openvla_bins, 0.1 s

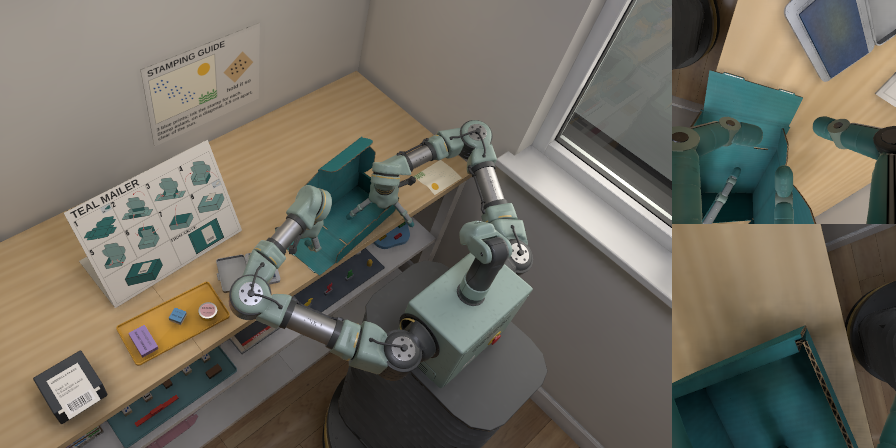R 146 -57 1938, 3 35 94, -14 93 -35, 142, tips 0 -109 127, 94 55 129, -98 55 127. L -99 32 1731, -18 35 92, -97 6 -22, 50, tips 0 39 141, 26 -15 133, -26 -15 133. Base. Camera 2360, 11 -60 -79

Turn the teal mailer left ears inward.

128 129 130 129 130 126 254 128 128 128 128 128 128 129 128 128 128 128 128 128 128 128 70 128 125 129 126 129 127 130 129 127 128 128 128
